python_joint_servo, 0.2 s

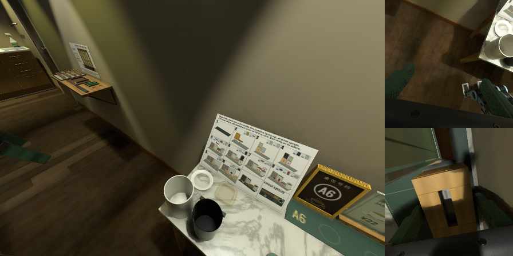R joints 94 79 -109 54 109 -61 -88, 357 -731 57, 0 0 -100, 86 -51 0, 85. L joints 145 99 -92 130 -78 94 -166, 343 421 393, 39 -15 -91, -35 -94 1, 110. Torso joints 461. Base. Camera 165 10 633, 78 9 -62, 12 -99 0
right.servo_j([1.644, 1.371, -1.907, 0.942, 1.907, -1.060, -1.539])
right.gripper.move(0.085)
left.servo_j([2.526, 1.719, -1.604, 2.264, -1.358, 1.640, -2.897])
left.gripper.move(0.110)
torso.move(0.461)
base.move(0.000, 0.000, 0.000)

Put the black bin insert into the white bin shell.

right.servo_j([1.751, 1.465, -1.856, 1.076, 1.777, -1.172, -1.440])
left.servo_j([2.526, 1.720, -1.604, 2.264, -1.358, 1.640, -2.897])
